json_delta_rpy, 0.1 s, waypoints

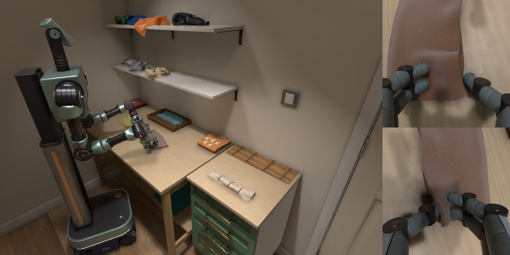R 457 -107 27, 38 44 -81, 90 2 43, 3, tips 0 -10 144, 12 9 145, -12 10 146. L 433 91 24, 25 -52 -82, -97 -12 -22, 46, tips 0 32 145, 12 -31 146, -12 -31 146. Base. Camera 259 -1335 816, 32 82 -48, 92 -38 -3

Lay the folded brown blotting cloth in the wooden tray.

{"right": {"position": {"x": 0.4, "y": 0.2, "z": -0.1}, "rotation": {"roll": 0.3, "pitch": -0.5, "yaw": -0.2}, "grip": 0.00, "thumb": {"thumb_x": 0.0, "thumb_y": 6.4, "thumb_z": -2.9}, "index": {"index_x": 0.0, "index_y": -4.6, "index_z": -1.9}, "middle": {"middle_x": 0.0, "middle_y": -5.7, "middle_z": -2.0}}, "left": {"position": {"x": 2.9, "y": -0.3, "z": -0.4}, "rotation": {"roll": 0.2, "pitch": -1.5, "yaw": 0.0}, "grip": 0.25, "thumb": {"thumb_x": 0.0, "thumb_y": -9.0, "thumb_z": -1.5}, "index": {"index_x": 0.0, "index_y": 6.6, "index_z": -0.5}, "middle": {"middle_x": 0.0, "middle_y": 7.1, "middle_z": -1.0}}}
